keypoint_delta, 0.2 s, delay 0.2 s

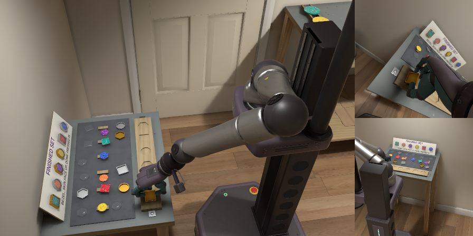R -99 1044 699, -1 100 7, -99 0 -14, 18, tips 17 23 107, 17 70 108, 6 44 66, -10 41 59, -21 41 53. Base. Camera 1917, -1 70 71, 100 1 0

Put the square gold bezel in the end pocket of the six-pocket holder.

R499505506486500496516500501t500502498i500496499m500500500r500500500l501500500 B500500500
